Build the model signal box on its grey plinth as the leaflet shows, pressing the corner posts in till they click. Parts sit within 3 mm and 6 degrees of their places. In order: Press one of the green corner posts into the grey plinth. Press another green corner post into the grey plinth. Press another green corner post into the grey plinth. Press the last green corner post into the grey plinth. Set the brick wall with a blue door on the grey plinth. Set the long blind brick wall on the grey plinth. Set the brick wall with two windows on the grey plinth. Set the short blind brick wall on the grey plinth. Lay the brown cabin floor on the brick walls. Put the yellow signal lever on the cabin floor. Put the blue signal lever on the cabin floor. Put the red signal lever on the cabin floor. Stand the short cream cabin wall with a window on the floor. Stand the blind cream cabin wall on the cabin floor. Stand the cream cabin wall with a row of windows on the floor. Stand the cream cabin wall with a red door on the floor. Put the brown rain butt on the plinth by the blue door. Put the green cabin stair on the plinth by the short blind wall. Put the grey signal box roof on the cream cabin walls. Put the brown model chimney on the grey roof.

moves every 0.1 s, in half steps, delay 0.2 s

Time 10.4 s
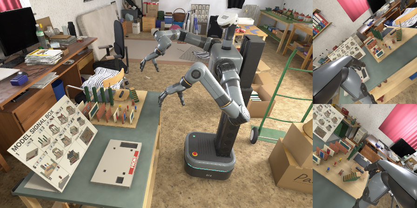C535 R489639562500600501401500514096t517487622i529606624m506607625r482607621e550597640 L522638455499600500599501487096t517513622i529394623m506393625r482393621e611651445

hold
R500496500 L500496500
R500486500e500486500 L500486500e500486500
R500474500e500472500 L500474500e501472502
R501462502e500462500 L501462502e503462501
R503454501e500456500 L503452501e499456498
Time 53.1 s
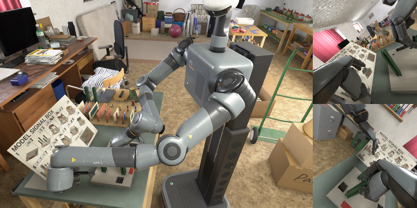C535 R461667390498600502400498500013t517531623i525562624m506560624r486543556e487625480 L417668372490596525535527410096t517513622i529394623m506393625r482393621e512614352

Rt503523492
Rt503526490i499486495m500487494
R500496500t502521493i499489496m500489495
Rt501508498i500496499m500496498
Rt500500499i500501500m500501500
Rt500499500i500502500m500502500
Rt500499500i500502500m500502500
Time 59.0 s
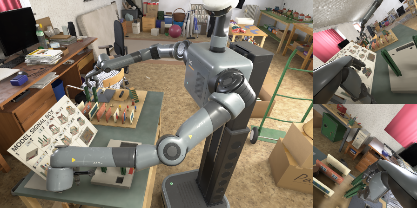C535 R389664543499600501401499512032t517522624i526571625m506571625r487540567e502602548 L417668372490596525535527410096t517513622i529394623m506393625r482393621e512614352

hold
hold
Rt500505500i500497500m500497500
Rt500507500i500495500m500495500
R500500500m500495500
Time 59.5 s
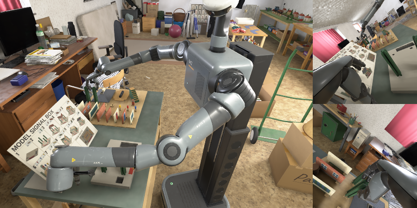C535 R389667543499600501401499512032t517523624i526571625m506571625r487540567e502603548 L417668372490596525535527410096t517513622i529394623m506393625r482393621e512614352

Rt500506500i500495500m500495500
Rt500506500i500495500m500495500
Rt500506500i500495500m500494500
Rt500506498i500497499m500497499
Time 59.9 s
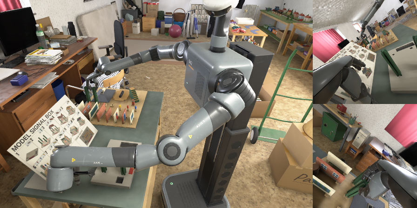C535 R389667543499600501401499512018t517530624i525565625m506565625r487540567e502603548 L417668372490596525535527410096t517513622i529394623m506393625r482393621e512614352

Rt502519493i499492497m500492496r500500498
Rt503530487i499487495m500488493r500500497
Rt504532486i499484495m500485493
R502496499i499484494r500500497
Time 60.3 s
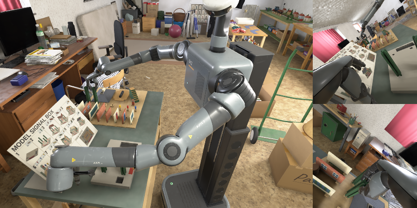C535 R389667543499600501401499512014t517532624i525564625m506563625r487540565e502603548 L417668372490596525535527410096t517513622i529394623m506393625r482393621e512614352

R502488499t504530487r500500497
R500480500r500500497
R500476500r500500497
R500478500
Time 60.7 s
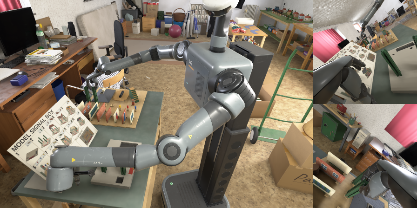C535 R389665543499600501401499512013t516533623i525563624m506563624r487540562e502602548 L417668372490596525535527410096t517513622i529394623m506393625r482393621e512614352

R500486500r500501497
hold
hold
Rr500501499
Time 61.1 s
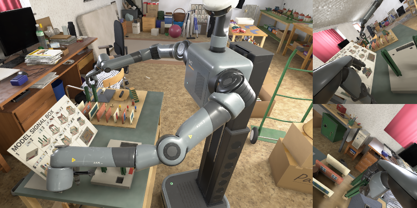C535 R389662543499600501401499512013t516533623i525563624m506563624r487541558e502601549 L417668372490596525535527410096t517513622i529394623m506393625r482393621e512614352

R502496499
R502476495
R506454487
R517438466
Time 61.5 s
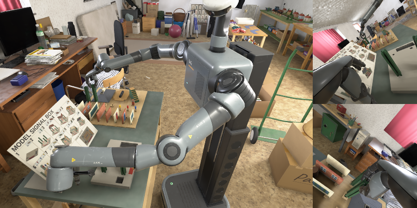C535 R389660542499600501401499512013t516533623i525563624m506563624r487542557e503600550 L417668372490596525535527410096t517513622i529394623m506393625r482393621e512614352

R528434443e518462521
R537448427
R541464414
R543476409
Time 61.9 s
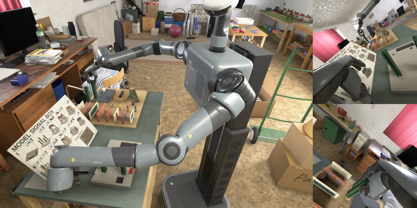C535 R394647531499600501401499512013t516533623i525563624m506563624r486542557e506593554 L417668372490596525535527410096t517513622i529394623m506393625r482393621e512613352

R542484407
R544494407499498498500
R544498407
R544500407498498501500t506530486
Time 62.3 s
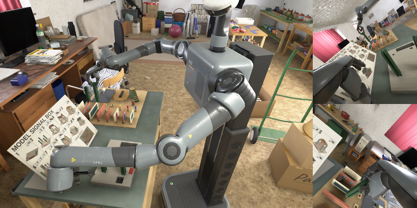C535 R404643511499600501401499512013t516533623i525563624m506563624r486542557e507593554 L417668372490596525535527410096t517513622i529394623m506393625r482393621e512614352

R544502407e487518488
R544508407e481520484
R544510407e476532475
R544512407500498500500e477538472
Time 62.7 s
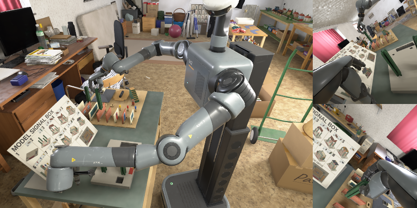C535 R414644490498600500401498511013t518534623i525564624m506563624r486542557e505597552 L417668372490596525535527410096t517513622i529394623m506393625r482393621e512614352

R544514407
R542516407t504529487i499483494
R545518409499498498500
R545520409
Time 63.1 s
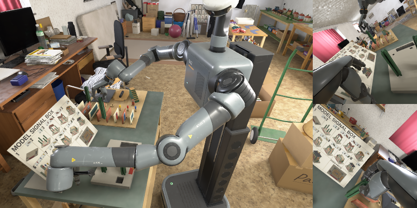C535 R424648470498600500401498510013t518534623i525564624m506563624r486542557e499606544 L417668372490596525535527410096t517513622i529394623m506393625r482393621e512614352

R543522409
R543524409500498500500e472536442
R543528409e475534439
R542532412e481534437
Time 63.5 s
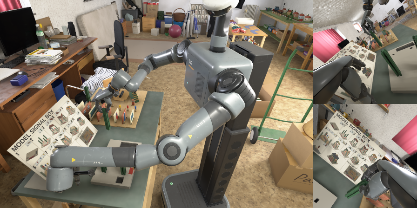C535 R433652450498600500400498509013t518534623i525564624m506563624r486542557e493615532 L417668372490596525535527410096t517513622i529394623m506393625r482393621e512614352

R538534420e486532439
R529534440498500501500e492526456
R519530465
R507516485
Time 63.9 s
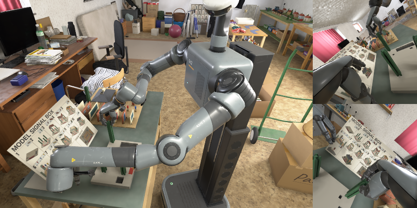C535 R442660433498600500400498509013t518534623i525564624m506563624r486542557e490622519 L417668371490596525535527410096t517513622i529394623m506393625r482393621e512614352

R503504497
hold
hold
R500502500501498502500t503529488
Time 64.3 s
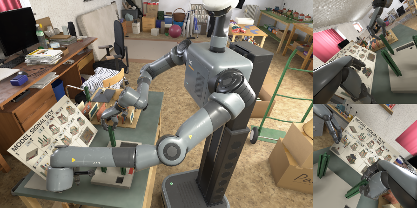C535 R443662431498600499400498509013t518534623i525564624m506563624r486542557e490623517 L417668372490596525535527410096t517513622i529394623m506393625r482393621e512614352

R500504500
R501504502501498502500
R501504502501496502500
R501508502
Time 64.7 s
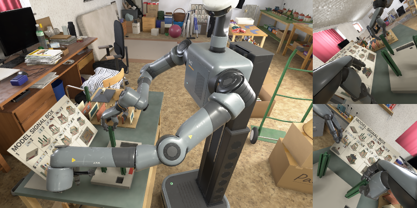C535 R443663431497600500400497508013t517533623i525564624m506563624r486542557e490623518 L417668372490596525535527410096t517513622i529394623m506393625r482393621e512614352

R503510501
R502512499
R500512500
R500508500
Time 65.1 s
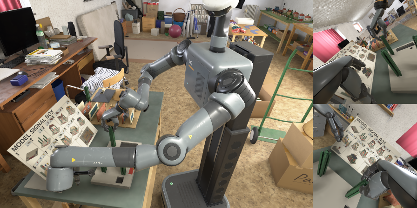C535 R443665431496600500400496506013t517533623i525564624m506563624r486542557e491624518 L417668372490596525535527410096t517513622i529394623m506393625r482393621e512614352

hold
hold
R500500500501500502500
hold
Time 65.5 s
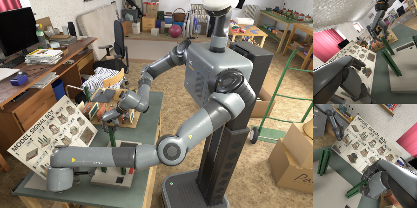C535 R443666431496600500400496506013t517533623i525564624m506563624r486542557e491624518 L417668372490596525535527410096t517513622i529394623m506393625r482393621e512614352

hold
R501508502
R501516502
R500520500
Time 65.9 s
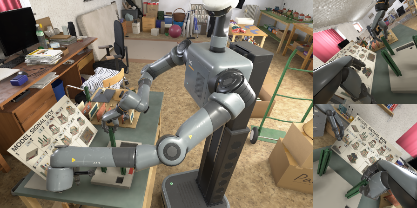C535 R443667431496600500400496506013t517533623i525564624m506563624r486542557e491624518 L417668372490596525535527410096t517513622i529394623m506393625r482393621e512614352

R502526499
R501526502
Rt504530486i499484494
hold
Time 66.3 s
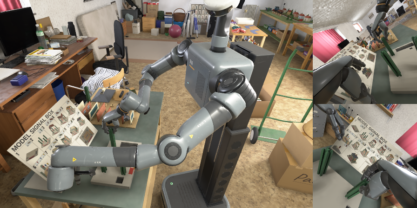C535 R443668431494600499400494506013t517534623i525564624m506563624r486542557e491625518 L418667372490596525535527410096t517513622i529394623m506393625r482393621e512614352

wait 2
R499514503
R499506503
R499500503
R501494502
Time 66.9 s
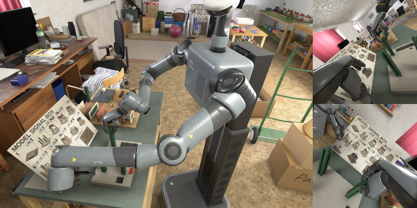C535 R443667431495600500400495506013t517534623i525564624m506563624r486542557e491625518 L417668372490596525535527410096t517513622i529394623m506393625r482393621e512614352

R501494502
Rt503527489i499486496m500487494r500501499
Rt504530487i499485495m500486493
hold
Rt503523491i499488496m500489495
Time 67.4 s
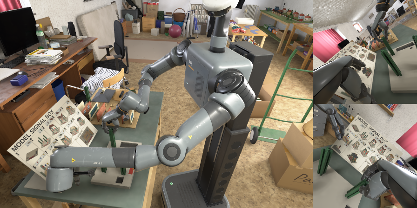C535 R443667431496600500400496506014t517533623i525564625m506563624r486543556e491625518 L417668371490596525535527410096t517513622i529394623m506393625r482393621e512614352

Rt501508498i500496499m500496499
Rt500499500i500501500m500501500
Rt500499500m500501500
Rt500499500i500502500m500502500
Rt500499500i500502500m500502500
Rt500494500i501505500m500505500r500499502
Rt500493500r500499505
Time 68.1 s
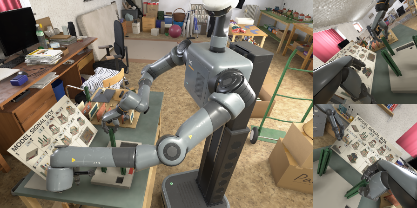C535 R443667431495600500400495506019t517530624i525566625m506565625r486543556e491625518 L417668372490596525535527410096t517513622i529394623m506393625r482393621e512614352

Rt500495500i500501500m500502500r500499506
Rr500499505
Ri500499500r500499505
R500500500r500499504
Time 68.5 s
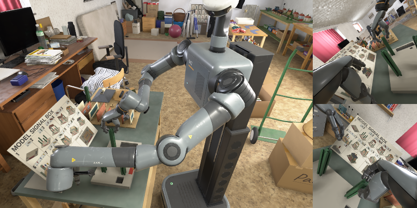C535 R443667431496600500400496506029t517524624i526570625m506569625r487542561e491625518 L417668372490596525535527410096t517513622i529394623m506393625r482393621e512614352

Rr500499503
hold
hold
R500476500t500498500i500502500m500502500e492488501
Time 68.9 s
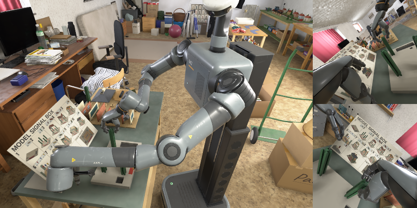C535 R443667431496600500400496506028t517524624i526569625m506569625r487540566e491625518 L417668372490596525535527410096t517513622i529394623m506393625r482393621e512614352

R501450502e488482502
R495436508t500499500e488480507
R489436521e490478514
R472446546e498472535
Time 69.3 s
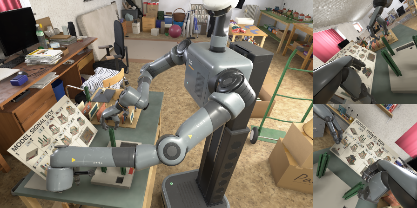C535 R442658432495600500400495506032t517522624i526571625m506571625r487540566e489621519 L417668372490596525535527410096t517513622i529394623m506393625r482393621e512614352

R458460571499502498500e509468554
R450472585e519468561
R447482588e522466560
R446490590e525466557
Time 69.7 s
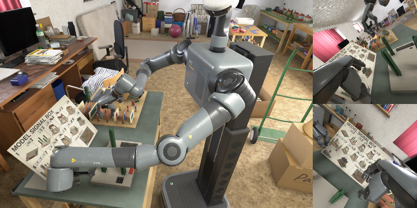C535 R434648446496600500400496507032t517523624i526571625m506571625r487540566e491615529 L417668372490596525535527410096t517513622i529394623m506393625r482393621e512614352

R446494590502502499500e526468552
R448498590e525470544
R446500590500502500500e525470540
R446502590e523470534
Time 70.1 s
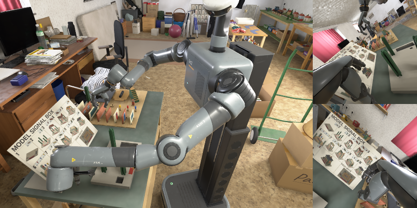C535 R422647465497600500400497508032t517523624i526571625m506571625r487540566e496608541 L417668372490596525535527410096t517513622i529394623m506393625r482393621e512614352

R448504590500502500500
R447506588
R448508590499502498500
R448508590
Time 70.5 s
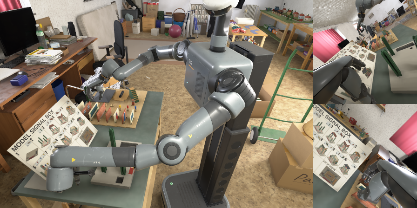C535 R410648485498600500400498509032t517523624i526571625m506571625r487540566e501602547 L417668372490596525535527410096t517513622i529394623m506393625r482393621e512613352

R445510589500502500500
R447512588
R447510588500502500500e494488500
R448512590
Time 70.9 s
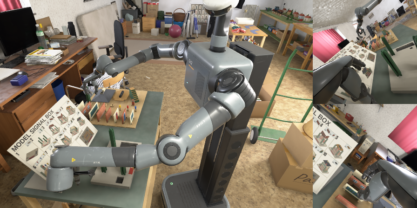C535 R398650505499600500400499510032t517523624i526571625m506571625r487540566e502600549 L417668372490596525535527410096t517513622i529394623m506393625r482393621e512613352

R447514588503502501500
R449516587502502499500
R449518587500502500500
R448520583
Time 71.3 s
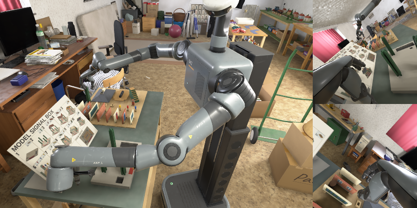C535 R386653525500600500401500511032t517523624i526571625m506571625r487540566e498599546 L417668372490596525535527410096t517513622i529394623m506393625r482393621e512614352

R453522579
R463520561
R475518541
R488510519502502499500
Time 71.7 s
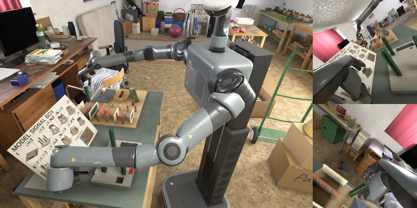C535 R376657542500600500401500512032t517523624i526571625m506571625r487540566e490601538 L417668372490596525535527410096t517513622i529394623m506393625r482393621e512614352

hold
R499500498
hold
R500500500
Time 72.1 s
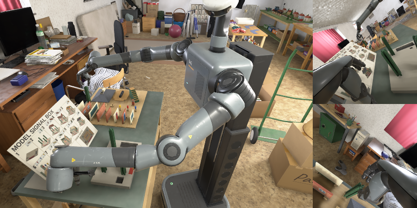C535 R374659544500600500401500512032t517523624i526571625m506571625r487540566e488601535 L417668372490596525535527410096t517513622i529394623m506393625r482393621e512614352

R500502500
R499516503501500502500
R496530501
R498536501
R498532501
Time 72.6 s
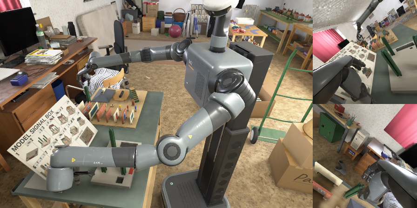C535 R374661545499600501401499512032t517523624i526571625m506571625r487540566e487602533 L417668372490596525535527410096t517513622i529394623m506393625r482393621e512614352

R500520500
hold
R502500499
Rt500503500i500497500m500497500
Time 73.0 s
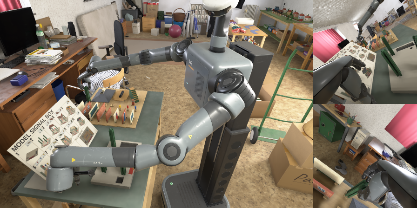C535 R373667545499600501401499512032t517523624i526571625m506571625r487540566e486604531 L417668372490596525535527410096t517513622i529394623m506393625r482393621e512614352

Rt500505500i500495500m500494500
Rt500505500i500495500
Rt500505500i499495500m500494500
Rt500504500i499495500m500494500
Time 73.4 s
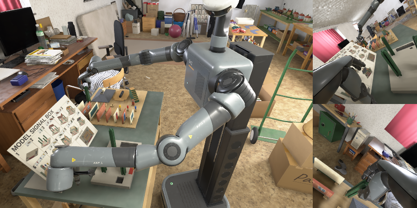C535 R374667545499600501401499512025t517526624i525567625m506567625r487540566e486604531 L417668372490596525535527410096t517513622i529394623m506393625r482393621e512614352

Rt500504500i499494500m500494500
Rt500499500i499494500m500499500
Rt501512497i500495498m500495497r500500499
Rt502525492i499490496m500490495r500500497
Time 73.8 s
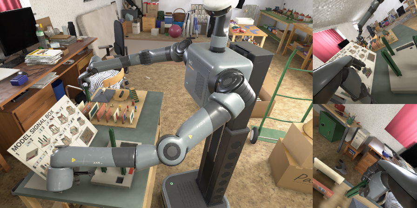C535 R374667545499600501401499512017t517528624i525562625m506561626r487540566e486604531 L417668372490596525535527410096t517513622i529394623m506393625r482393621e512614352

Rt504534486i499486494m500486493
R500498500t504531487i499485494m500486493r500500497
R500488500t504531487i499483494m500484493r500500497
R500478500
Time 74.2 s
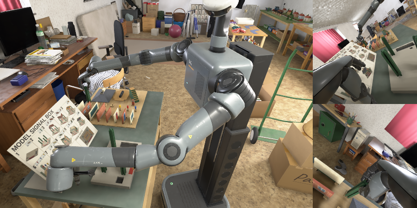C535 R374667545499600501401499512013t517531623i525562625m506560624r487540563e486604531 L417668372490596525535527410096t517513622i529394623m506393625r482393621e512614352

R501476502r500500497
R502478499
Rr500501497
R500496500
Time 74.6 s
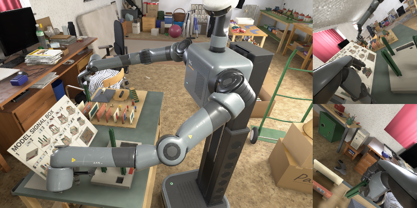C535 R374663545499600501401499512013t517531623i525562625m506560625r487540560e487602533 L417668372490596525535527410096t517513622i529394623m506393625r482393621e512614352

hold
R500498500r500501499
R502494499
R503474497
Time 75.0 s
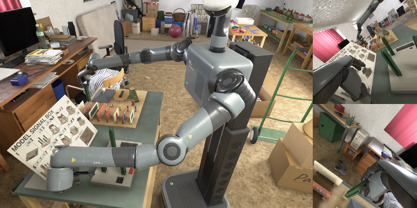C535 R374662545499600501401499512013t517531623i525562625m506560625r487542557e487602533 L417668372490596525535527410096t517513622i529394623m506393625r482393621e512614352

R507452491e514478527
R523440470
R541438451
R555450435500498500500
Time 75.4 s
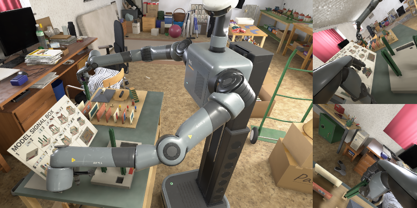C535 R376653542499600501401499512013t517531623i525562625m506560625r487542557e491599539 L417668372490596525535527410096t517513622i529394623m506393625r482393621e512614352

R561464424
R564478419
R564488419500498500500
R564494419e527486522
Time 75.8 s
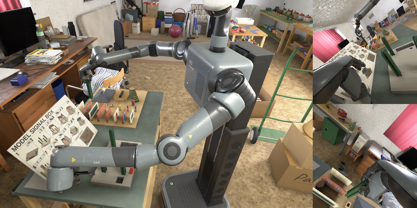C535 R389645526498600501401498512013t517531623i525562625m506560625r487542557e501595550 L417668372490596525535527410096t517513622i529394623m506393625r482393621e512614352

R564496419e521488516
R565498416497498499500
R565504416
R564506419
